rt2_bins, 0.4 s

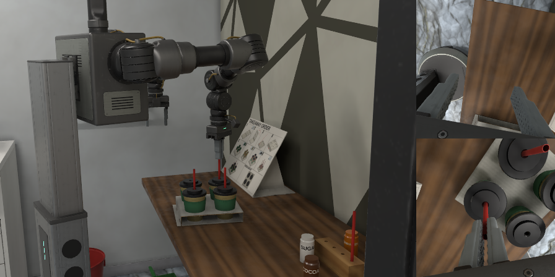R 470 -70 206, 0 0 -100, -91 -42 0, 6. L 415 331 284, 0 0 -100, 93 -36 0, 70. Base. Camera -500 -1474 614, 54 82 -20, 83 -55 -1

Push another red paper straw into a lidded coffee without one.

0 128 128 108 128 128 128 254 128 128 128 128 128 128 93 128 128 128
